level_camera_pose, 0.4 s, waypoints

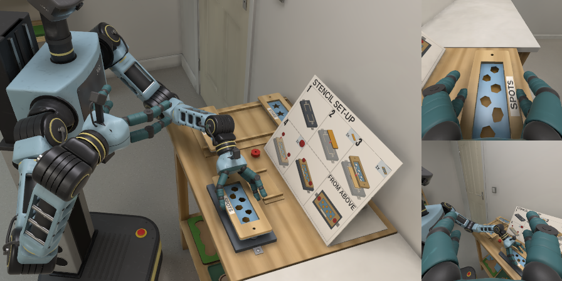R -147 481 674, 38 7 92, 92 2 -39, 112, tips 19 -66 131, 19 66 131, -19 66 131, -19 -66 131. L 85 884 793, 27 55 -79, -95 1 -32, 106, tips 19 61 131, 19 -61 131, -19 -51 134, -19 52 133. Base. Camera 952, 0 65 76, 100 0 0
R463620418538507592592502461112t500500500i500500500m500500500r500500500 L521721448527555421405501468106t500500500i500500500m500500500r500500500 B500500500

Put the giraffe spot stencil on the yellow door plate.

L521723448527555421405501468106m500518501r500482501
